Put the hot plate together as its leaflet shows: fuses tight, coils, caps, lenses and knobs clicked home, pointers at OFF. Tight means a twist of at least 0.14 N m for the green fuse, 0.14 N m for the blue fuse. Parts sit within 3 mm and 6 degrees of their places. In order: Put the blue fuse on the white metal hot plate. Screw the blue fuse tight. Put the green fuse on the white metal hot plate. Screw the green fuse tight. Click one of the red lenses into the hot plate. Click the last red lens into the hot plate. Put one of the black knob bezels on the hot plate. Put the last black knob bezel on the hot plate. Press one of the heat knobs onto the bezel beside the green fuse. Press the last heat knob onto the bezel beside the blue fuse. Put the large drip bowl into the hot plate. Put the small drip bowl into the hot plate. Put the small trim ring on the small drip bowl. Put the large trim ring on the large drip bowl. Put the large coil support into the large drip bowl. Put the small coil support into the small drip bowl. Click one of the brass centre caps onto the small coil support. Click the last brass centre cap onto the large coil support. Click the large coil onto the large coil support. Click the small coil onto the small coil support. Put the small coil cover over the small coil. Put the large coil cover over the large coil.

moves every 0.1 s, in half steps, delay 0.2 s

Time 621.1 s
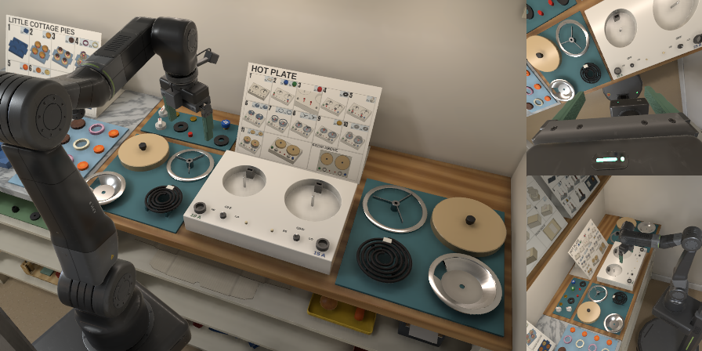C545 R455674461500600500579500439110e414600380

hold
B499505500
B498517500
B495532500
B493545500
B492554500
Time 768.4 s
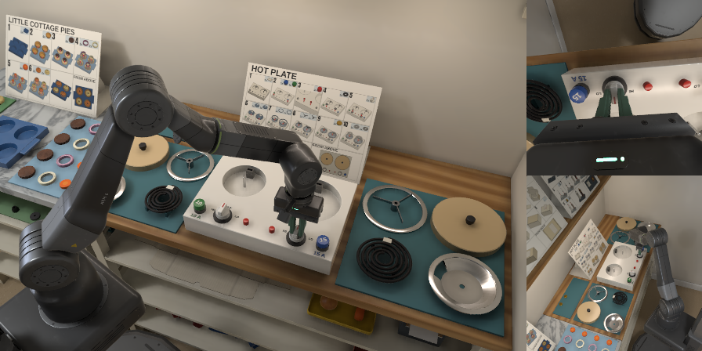C545 R519734430500600500407500536012e443623418

hold
hold
R497496499
R499498498500500500514
R499500498500500500511
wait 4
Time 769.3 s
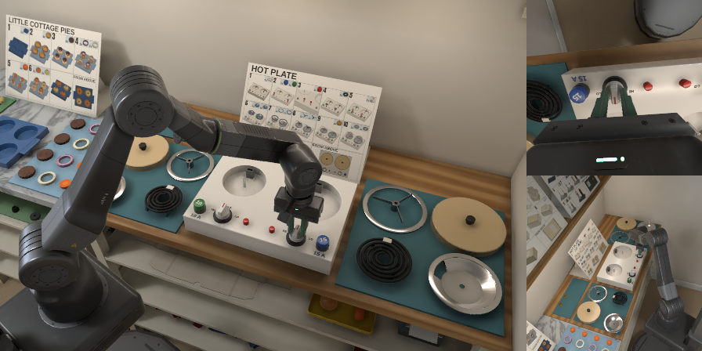C545 R520734429500600500407500536023e443623418

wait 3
R496498500
R494498502
R494498502
hold
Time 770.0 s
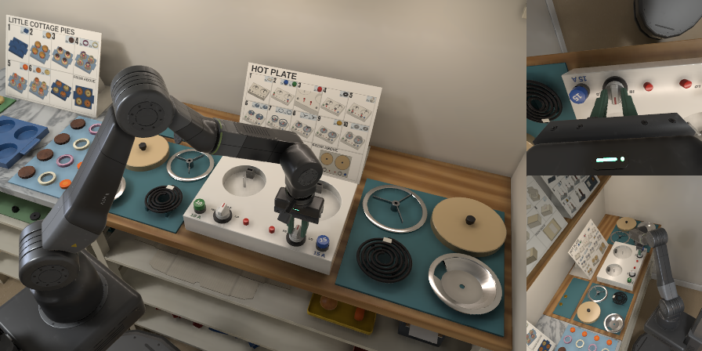C545 R519734430500600500407500536023e443623418

R496498500
hold
R496494500
R497478499
R497458499
R497464499
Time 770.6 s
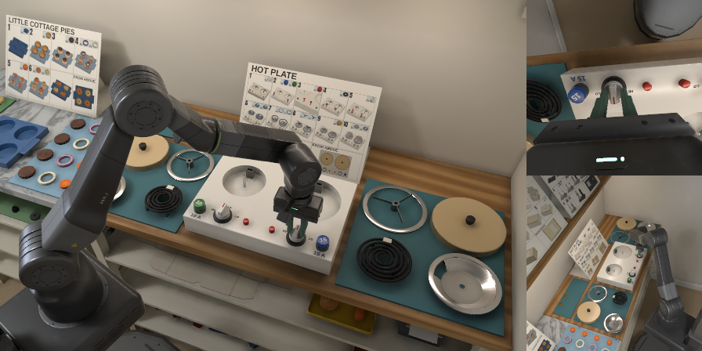C545 R519734430500600500407500536023e442623418

hold
hold
hold
hold
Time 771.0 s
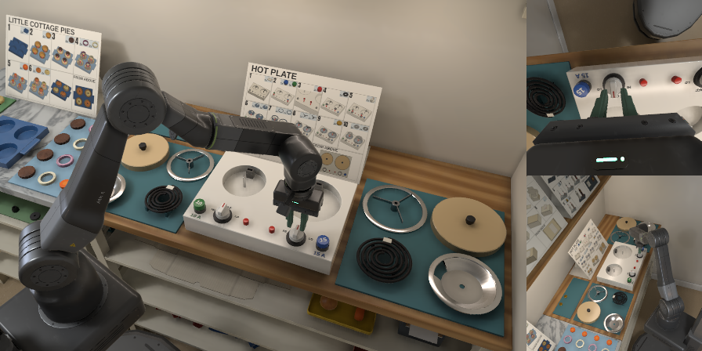C545 R519729430500600500407500536023e441621417

B501495500
B504487500
B507476500
R502500499 B511466500
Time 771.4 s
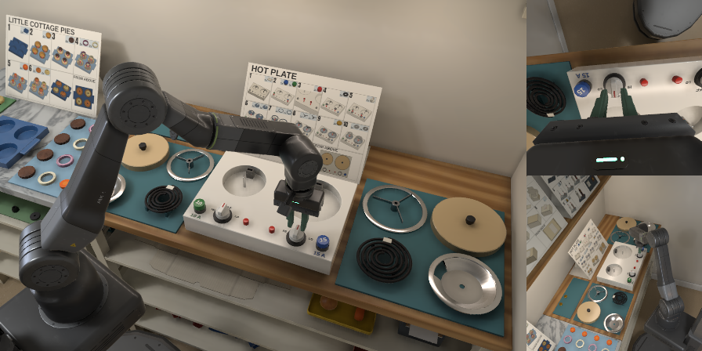C545 R522728428500600500407500536023e443621417

B513457500
B515449499
B517443499
B519439500
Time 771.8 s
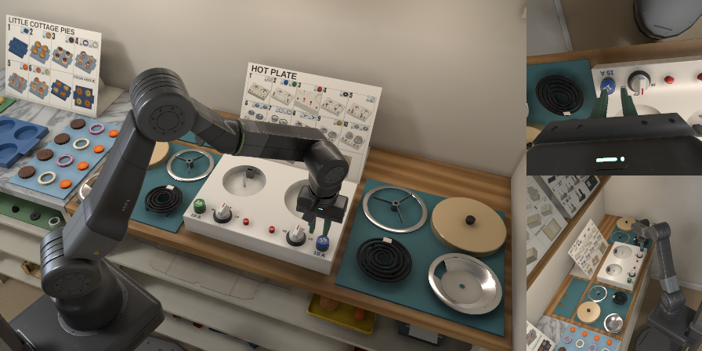C545 R541728421500600500407500536023e460621410

B520436500
B520435500
B519435499
B519437499
